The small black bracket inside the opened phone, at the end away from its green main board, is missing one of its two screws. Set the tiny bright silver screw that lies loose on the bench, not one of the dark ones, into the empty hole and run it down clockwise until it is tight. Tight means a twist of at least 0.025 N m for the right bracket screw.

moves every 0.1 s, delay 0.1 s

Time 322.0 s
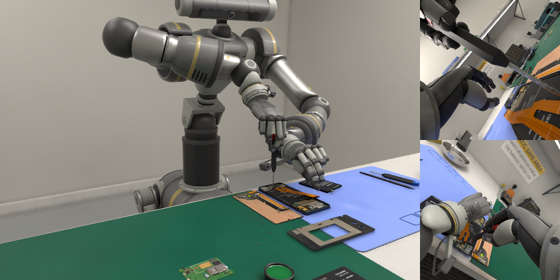C513 R533549436502599488553489416002t514532604i521547606m505546605r492536547l481535543e442486458 L552562415530557423515576563019t513476604i520445605m506445605r492466556l482468550e587541528

R499501498501464500500e485490506
R500501498500468500500
R500499499500472499500
R500499499500475500500
R500500498500477500500e500508498
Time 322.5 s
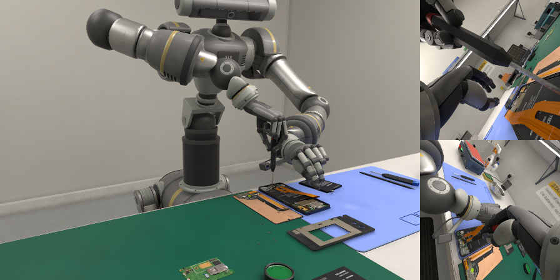C513 R532549436509599493594489467002t514532604i521547606m505546605r492536547l481535543e434481461 L552562415530557423515577563019t513476604i520445605m506445605r492466556l482468550e587540528

R500501498500477500500e497524498
R499502499500479500500e497529498 L500500500
R500501500500487499500
R500503501500496500500e500511500
hold
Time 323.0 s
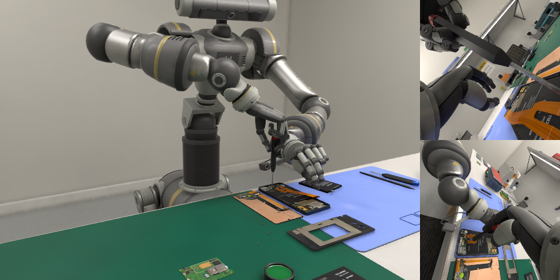C513 R532549435511599497599489503002t514532604i521547606m505546605r492536547l481535543e434489460 L552562415530557423515576563019t513476604i520445605m506445605r492466556l482468550e587541528

hold
hold
hold
hold
hold
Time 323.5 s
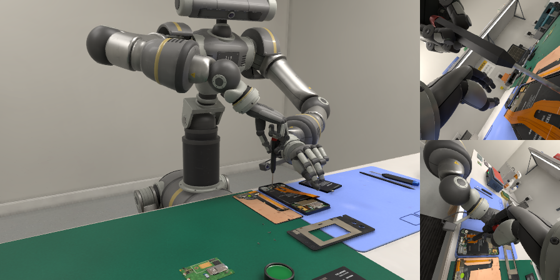C513 R533549435511599497599489503002t514532604i521547606m505546605r492536547l481535543e434491460 L552562415530557423515576563019t513476604i520445605m506445605r492466556l482468550e587540528

hold
Re498511500
Re496519501
R500501500500500500500e497522502
Re498521503
Re498521503
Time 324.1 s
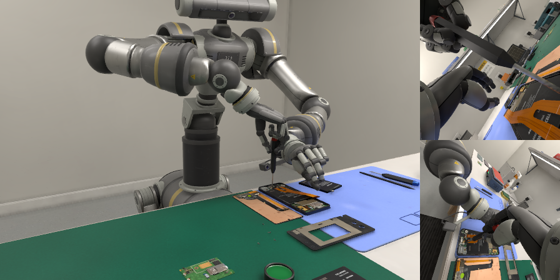C513 R533549435511599497599489503002t514532604i521547606m505546605r492536547l481535543e433497461 L552562415530557423515576563019t513476604i520445605m506445605r492466556l482468550e587541528

Re499521503
Re500522503
Re501522503
Re501521504
Ri498494498
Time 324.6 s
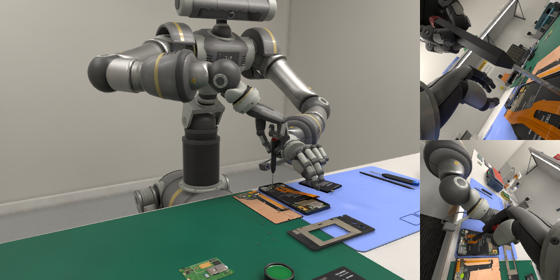C513 R533549436511599496599489503002t514532604i521547606m505546605r492536547l481535543e432509462 L552562415530557423515576563019t513476604i520445605m506445605r492466556l482468550e587541528

hold
hold
R500500500
hold
hold
R499500500499500500500
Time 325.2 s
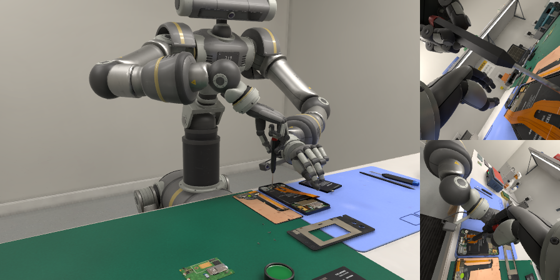C513 R533549435511599496599489503002t514533604i521548606m505546605r492536547l481535543e433511463 L552562415530557423515576563019t513476604i520445605m506445605r492466556l482468550e587541528

R499501500497500499500
hold
hold
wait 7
R500501500
hold
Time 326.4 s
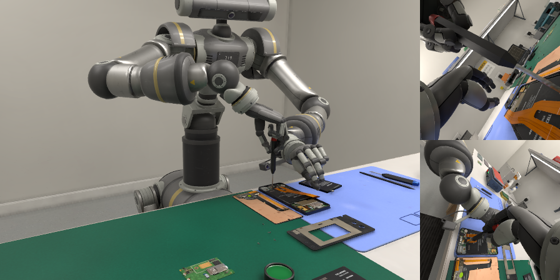C513 R532550435512599494599488503002t514533604i521548606m505546605r492536547l481535543e432511463 L552562415530557423515576563019t513476604i520445605m506445605r492466556l482468550e587541528

R500501500
hold
hold
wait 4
R500501500500496500500
R500501500500494500500
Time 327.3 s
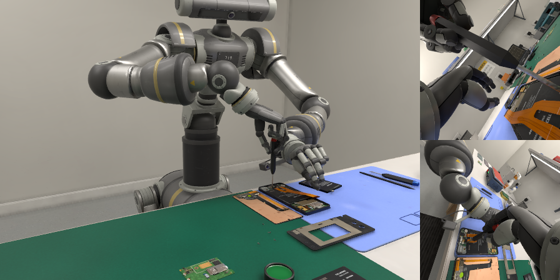C513 R532550435512599494599488503002t514533604i521548606m505546605r492536547l481535543e432512463 L552562415530557423515576563019t513476604i520445605m506445605r492466556l482468550e587541528

R500501500500502501500
R500501500500510501500
R499501500500503500500
R499501500500492500500
R500501500500498500500
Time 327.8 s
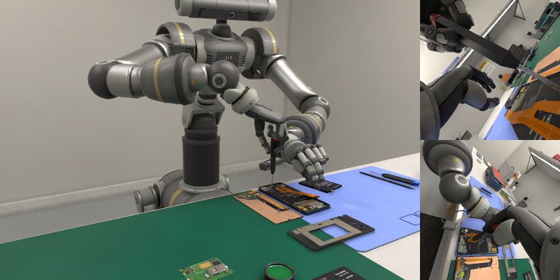C513 R532550435511599494599489504002t514533604i521548606m505546605r492536547l481535543e432512463 L552562415530557423515576563019t513476604i520445605m506445605r492466556l482468550e587541528

R501501501500508500500
R500501500500502500500
R500501499500492500500
R501501499500498500500
R500501500500508500500
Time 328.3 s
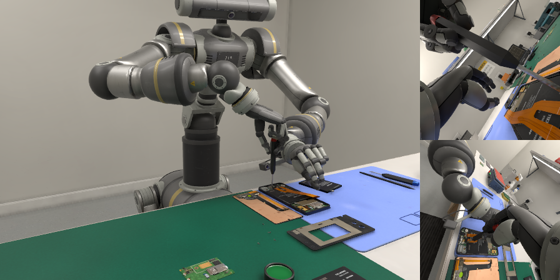C513 R532550435512599494599489507002t514533604i521548606m505546605r492536547l481535543e432512463 L552562415530557423515576563019t513476604i520445605m506445605r492466556l482468550e587541528

R499501500500502500500
R499501500500492500500
R500501500500498500500e500497499
R500501500500508500500e496495500
R500501500500502500500
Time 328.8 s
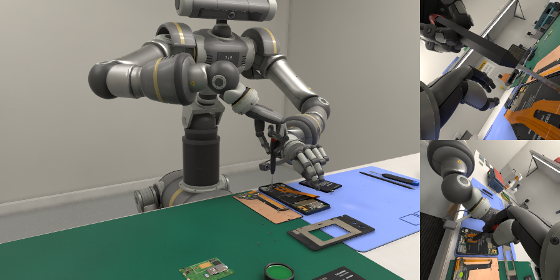C513 R532550435511599494599489503002t514533604i521548606m505546605r492536547l481535543e432511463 L552562415530557423515576563019t513476604i520445605m506445605r492466556l482468550e587541528

R501501500500492500500
R501501499500495500500
R500501500500503500500
hold
R500501500500502500500
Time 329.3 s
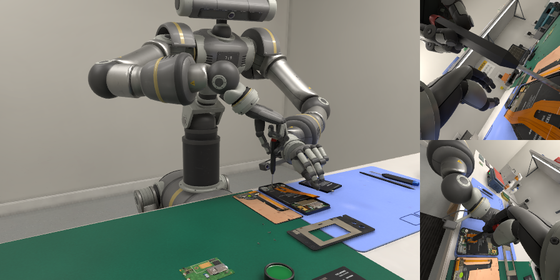C513 R532550436512599494599489504002t514533604i521548606m505546605r492536547l481535543e432511463 L552562415530557423515576563019t513476604i520445605m506445605r492466556l482468550e587541528

hold
hold
hold
R500501499500502500500
R501501499500503500500
R501501500500501500500
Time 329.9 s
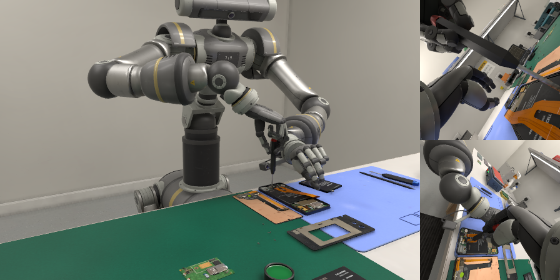C513 R532550435512599494599489502002t514533604i521548606m505546605r492536547l481535543e432511463 L552562415530557423515576563019t513476604i520445605m506445605r492466556l482468550e587541528

R500501500500498500500
hold
R500503500
R500504500
R500505500
R500506500
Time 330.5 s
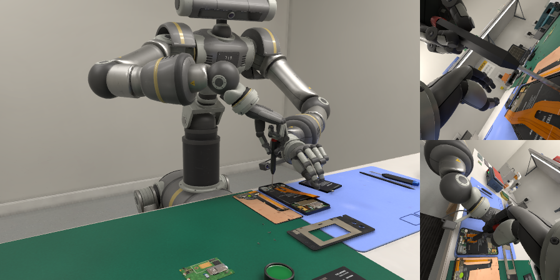C513 R532550435512599494599488504002t514533604i521548606m505546605r492536547l481535543e432511463 L552562415530557423515577563019t513476604i520445605m506445605r492466556l482468550e587541528

R500507500
hold
hold
R499507500
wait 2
R499508500500512501500
R499508501500523502500
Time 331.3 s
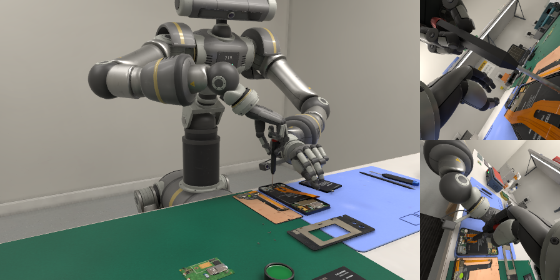C513 R533550435512599493599488504001t514533604i521548606m505546605r492536547l481535543e432512463 L552562415530557423515576563019t513476604i520445605m506445605r492466556l482468550e587541528

R499508502500528501500
R500509502500528501500i498492498
R500509502500529501500
R500508501500527501500e507507499
R500508500500517500500t504509497i498495498m499493497e505504499
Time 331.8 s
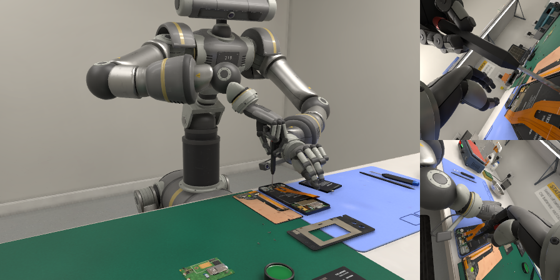C513 R532551436508599488592489463001t511533604i521546606m505548605r492536547l481535543e431513464 L552562415530557423515576563019t513476604i520445605m506445605r492466556l482468550e587541528

R500508500500507500500
hold
Rt506510497m500492497
hold
hold
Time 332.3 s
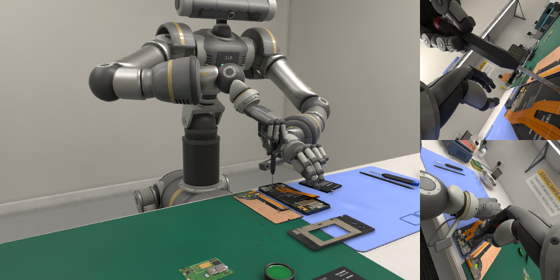C513 R533551436506599486583488445001t510533604i521545605m504548605r492536547l481535543e432513464 L552562415530557423515576563019t513476604i520445605m506445605r492466556l482468550e587541528

hold
R500507500501506501500
R500507500501512501500t506510497
R501507500500515500500
R500507500500514500500
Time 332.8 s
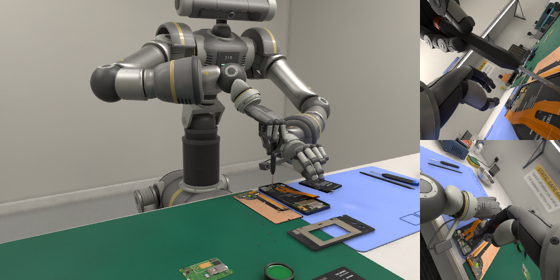C513 R533551436504599486578488438001t511533604i521546605m505548605r492536547l481535543e433514463 L552562415530557423515577563019t513476604i520445605m506445605r492466556l482468550e587541528

R500506501501509500500i497493498m500493497
hold
Rt500509496m500495497
R499506499500500501500
hold
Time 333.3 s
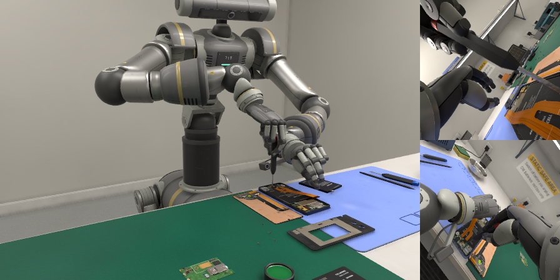C513 R533551436503599486569488429001t514533604i521547606m505546605r492536547l481535543e436516463 L552562415530557423515577563019t513476604i520445605m506445605r492466556l482468550e587541528

hold
R500506500
hold
hold
R499503500
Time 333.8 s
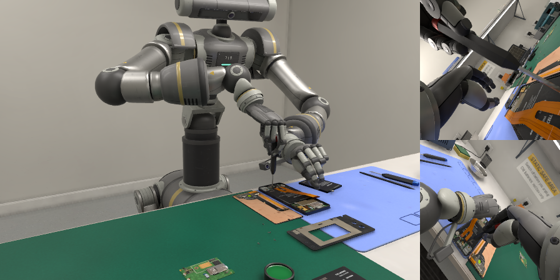C513 R533551436503599485569488429001t513533603i521547606m505546604r492536547l481535543e436516463 L552562415530557423515577563019t513476604i520445605m506445605r492466556l482468550e587541528

R499501500
R500499500
R500497500500497500500
R499497499500483500500
R499498499501468500500
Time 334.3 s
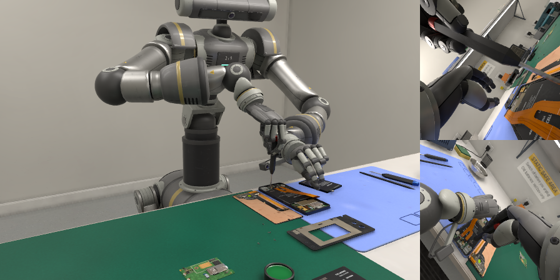C513 R533551436502599486571488430002t514533603i521548606m505546604r492536547l481535543e436515463 L552562415530557423515576563019t513476604i520445605m506445605r492466556l482468550e587541528

R499500499500462500500
R499500498500462500500i498492497m500496499e492483500
R499500498500474499500
R500499499500489499500
hold
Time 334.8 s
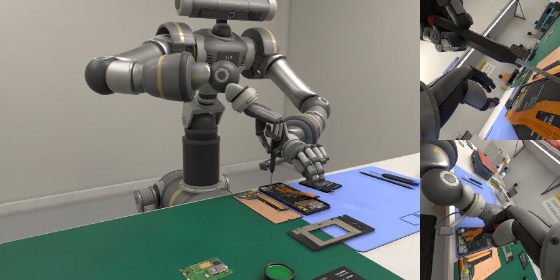C513 R532550435510599490597488481002t514533603i521547606m505546605r492536547l481535543e430509464 L552562415530557423515577562019t513476604i520445605m506445605r492466556l482468550e587540528

hold
hold
R500500500501500497500
R499501499502498495500
R498502498502487497500
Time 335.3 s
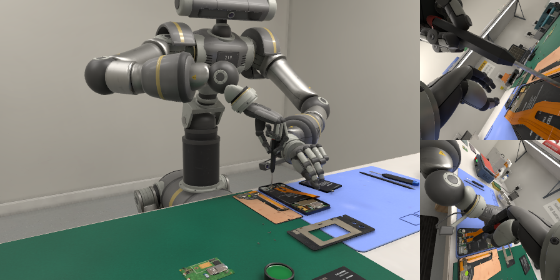C513 R533550436512599491598487483001t514533604i521547606m505546605r492536547l481535543e430509464 L552562415530557423515577563019t513476604i520445605m506445605r492466556l482468550e587540528

R499501499501476499500
R501501499500481500500
R501502500
R500501500500499500500
hold
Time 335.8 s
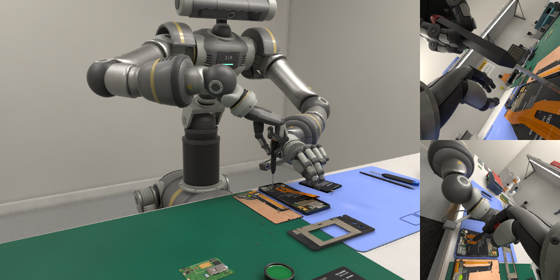C513 R532551435516599496599484507001t514533604i521547606m505546605r492536547l481535543e431510463 L552562415530557423515576563019t513476604i520445605m506445605r492466556l482468550e587540528

R500501500
Rt501509498m500495498
hold
hold
hold
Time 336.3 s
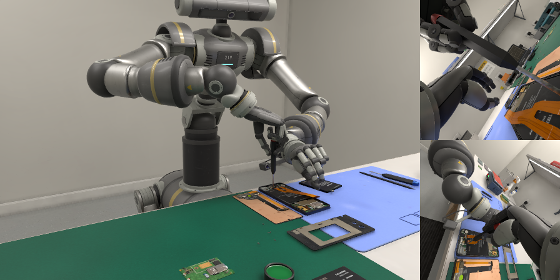C513 R532551435516599496599484507002t514532604i521547606m505546605r492536547l481535543e431511464 L552562415530557423515576563019t513476604i520445605m506445605r492466556l482468550e587540528

hold
hold
R499499500
hold
R499500501
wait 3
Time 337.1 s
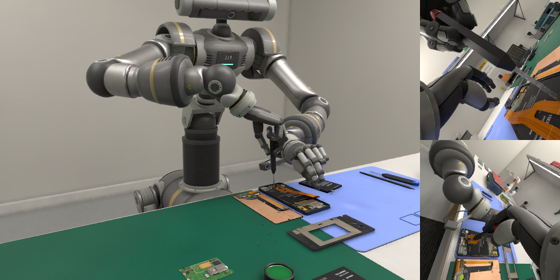C513 R532551436516599496599484507002t514532605i521547606m505545605r492536547l481535543e431510464 L552562415530557423515576563019t513476604i520445605m506445605r492466556l482468550e587540528

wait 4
R501500499500500504500
R502500499499500507500
R502500500499500506500
R500499500t501510496m500496498
hold
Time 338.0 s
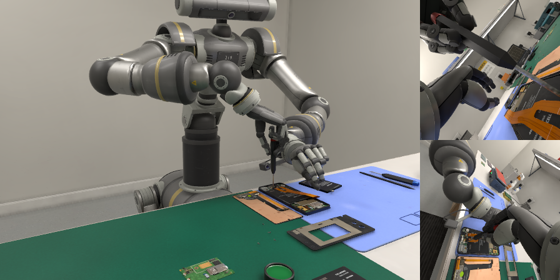C513 R532551435509599495599491507002t514532605i521547606m505545605r492536547l481535543e433509462 L552562415530557423515576563019t513476604i520445605m506445605r492466556l482468550e587540528

hold
hold
hold
hold
R501501500
hold
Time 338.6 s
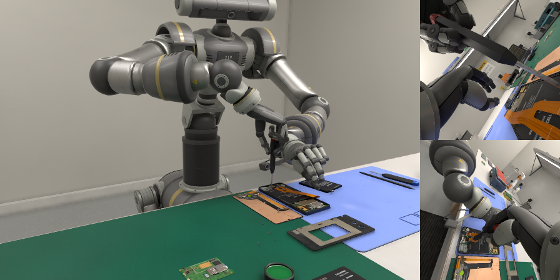C513 R532550435509600495599492507001t514532604i521547606m505545605r492536547l481535543e433509462 L552562415530557423515576563019t513476604i520445605m506445605r492466556l482468550e587540528

R501501501
hold
R501500500
Re500497499
hold
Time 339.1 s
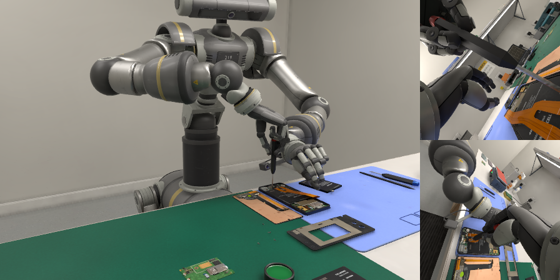C513 R533551435509600495599492507001t514532604i521547606m505545605r492536547l481535543e434509462 L552562415530557423515576563019t513476604i520445605m506445605r492466556l482468550e587540528

hold
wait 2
R500501500
hold
R500501500
R499502500
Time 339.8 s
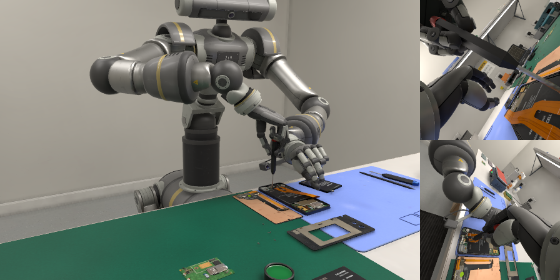C513 R533551435509600495599492507001t514532604i521547606m505545605r492536547l481535543e434509462 L552562415530557423515576563019t513476604i520445605m506445605r492466556l482468550e587541528

R499504500
R499505500
R500506500
Rt500509497
R499506500
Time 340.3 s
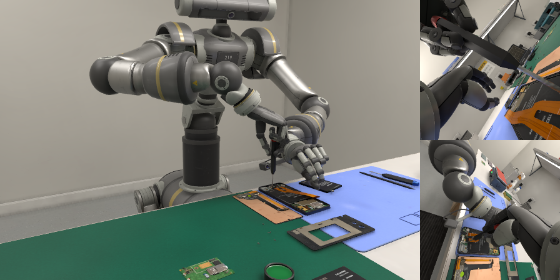C513 R533551435509599495599491507001t514532604i521547606m505545605r492536547l481535543e433509462 L552562415530557423515576563019t513476604i520445605m506445605r492466556l482468550e587540528

hold
hold
hold
R499506500500509500500
R499506501500516500500
R499506501500512501500
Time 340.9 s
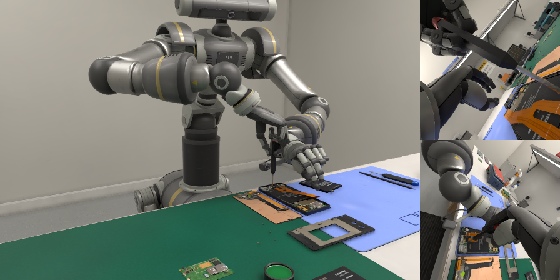C513 R533551435509599494600491499001t514532604i521547606m505545605r492536547l481535543e433509462 L552562415530557423515576563019t513476604i520445605m506445605r492466556l482468550e587541528

hold
hold
hold
hold
R499506501501509501500
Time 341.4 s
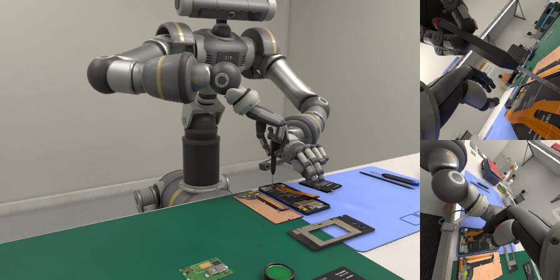C513 R533551435509599493599491492001t514532604i521547606m505545605r492536547l481535543e432508463 L552562415530557423515576563019t513476604i520445605m506445605r492466556l482468550e587541528

R499507501501516501500
R499507501500513501500
R499507500
hold
hold
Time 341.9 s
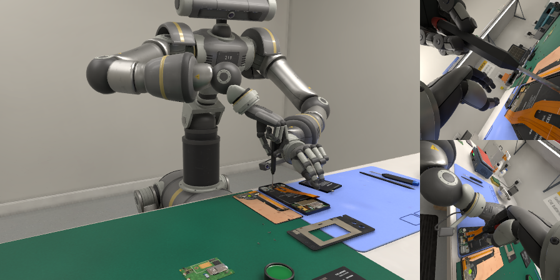C513 R533551436507599491597491476001t513532604i521547606m505546605r492536547l481535543e431508463 L552562415530557423515576563019t513476604i520445605m506445605r492466556l482468550e587541528

hold
R499507500501509501500
R499507501501516501500
R499507501500512500500
hold
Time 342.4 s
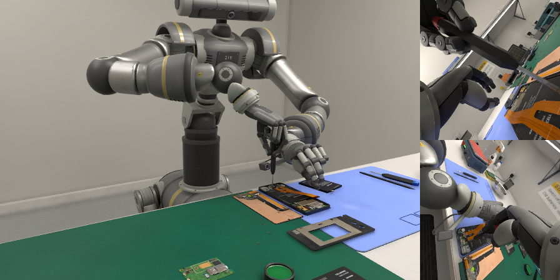C513 R533551436506599491592491463001t513532604i521547606m505546605r492536547l481535543e431509463 L552562415530557423515576563019t513476604i520445605m506445605r492466556l482468550e587541528

R499507500501501501500
hold
hold
hold
R499507500501509501500e502500499
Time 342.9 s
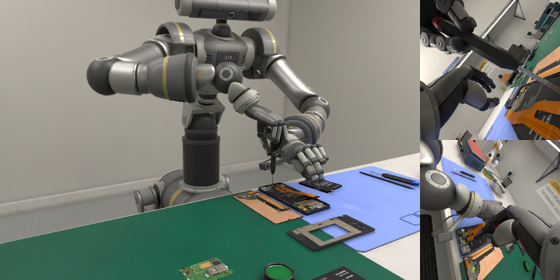C513 R533551436506599490592491461001t513532604i521547606m505546605r492536547l481535543e431509463 L552562415530557423515576563019t513476604i520445605m506445605r492466556l482468550e587541528

R499507500501517501500
R500507501500513501500
Rt503510497
hold
hold
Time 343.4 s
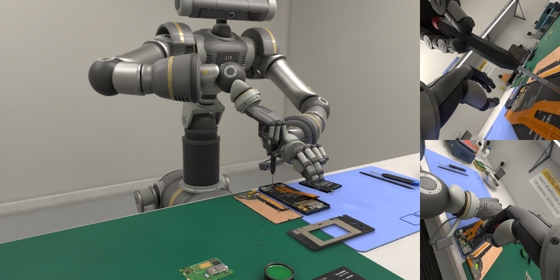C513 R533551436504599489584491447001t513532604i521546606m505546605r492536547l481535543e432510463 L552562415530557423515576563019t513476604i520445605m506445605r492466556l482468550e587541528

hold
hold
R498507500501510501500
R498507500501520501500
R499507501501523501500
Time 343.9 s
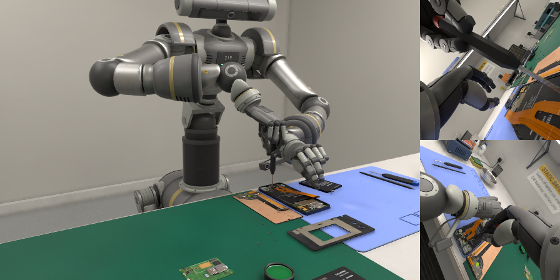C513 R532551436503599489579491439001t513532604i521546606m505546605r492536547l481535543e433510463 L552562415530557423515577563019t513476604i520445605m506445605r492466556l482468550e587541528

R500507501501522500500
R499507500501515500500
hold
R499507500
hold
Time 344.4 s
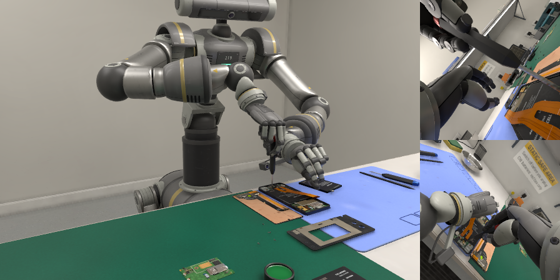C513 R532551436501599489561491421001t513532604i521546606m505546605r492536547l481535543e437513462 L552562415530557423515577563019t513476604i520445605m506445605r492466556l482468550e587541528

hold
hold
hold
R501508500501521501500e518505496
R501508500501539501500e535510494
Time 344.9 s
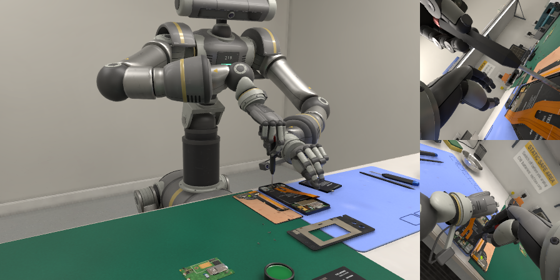C513 R532551436501599489558491419001t513532604i521546606m505546605r492536547l481535543e438513462 L552562415530557423515576563019t513476604i520445605m506445605r492466556l482468550e587541528

R502507501501530501500
R500507501501512501500
hold
R499507500
hold
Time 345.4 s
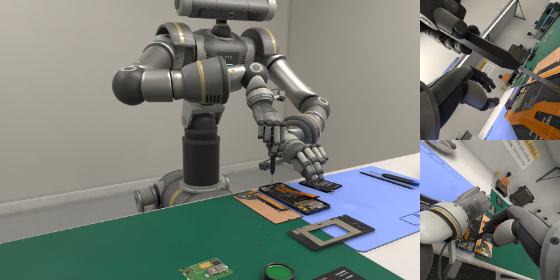C513 R533551436497599490528491404001t513532604i521546606m505546605r492536547l481535543e448515460 L552562415530557423515577563019t513476604i520445605m506445605r492466556l482468550e587541528

hold
hold
hold
L504501504500493500500
L508501509500486500500e494505500
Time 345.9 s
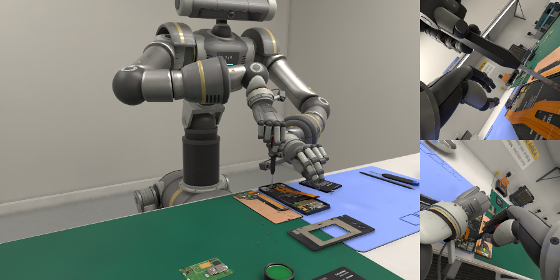C513 R533551436497599490528491404001t513532604i521546606m505546605r492536547l481535543e448515460 L553562416531557424515577563019t513476604i520445605m506445605r492466556l482468550e587541528

Rt503510496m500494497 L509502513500482502500e492507501
L510502514499482503500
L508502515498482503500
L508502515497481503500
L506502515497481503500
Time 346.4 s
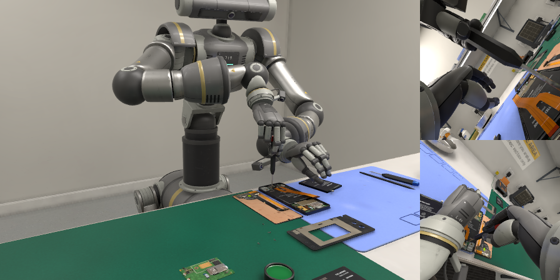C513 R533551436497599490528491404001t513532604i521546606m505546605r492536547l481535543e448515460 L558562423551557436491578562019t513476604i520445605m506445605r492466556l482468550e583545529

L505502516497482503500
L504503516497482503500
L503502516497481503500e481505496
L501502517497481502500e481504495
L500502517496482502500e481503495
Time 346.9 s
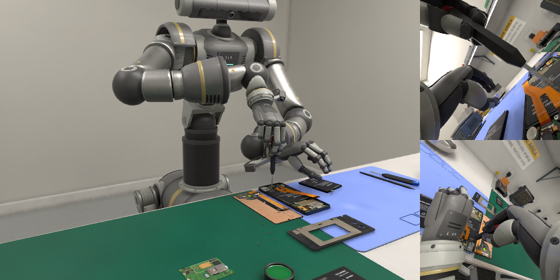C513 R533551436497599490528491404001t513532604i521546606m505546604r492536547l481535543e448515460 L561563433567557453466580550019t513476604i520445605m506445605r492466556l482468550e573550529

L498503517496482502500e483498492
L497502515497483502500e486493488
L498501509498489501500e492494491
hold
hold
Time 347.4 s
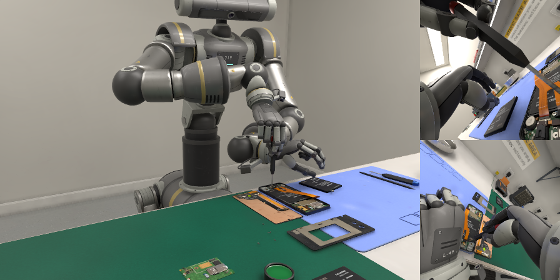C513 R533551436497599490528491404001t513532604i521546606m505546604r492536547l481535543e448515460 L561564441576557469453581534019t513476604i520445605m506445605r492466556l482468550e566549525

L500501499
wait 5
L501501499
hold
hold
L500501499
hold
R499505500
R499503500
R499501500
R499498500
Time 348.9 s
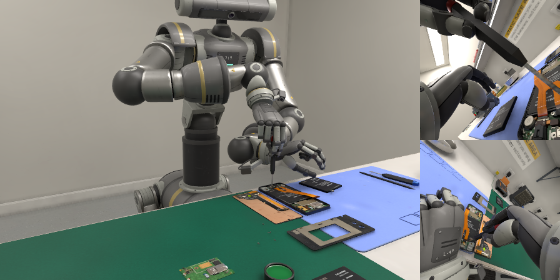C513 R533551436497599490528492404001t514532604i521546606m505546604r492536547l481535543e448515460 L561564441576557469453581534019t513476604i520445605m506445605r492466556l482468550e565549525

R499497500500490500500t500510497m500496498
R499498500500472500500
R498500499501459500500e466488506
R499500499501455500500
R499500499501456500500
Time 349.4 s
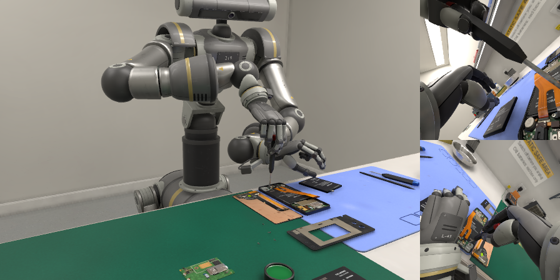C513 R532550436499600490559493420001t514532604i521547606m504545604r492536547l481535543e439512461 L561564441576557469453581534019t513476604i520445605m506445605r492466556l482468550e565549525

R499501499500458500500e484487503
R499501498500460500500
R500500498500461500500
R500500498501462500500
R501500499500474499500
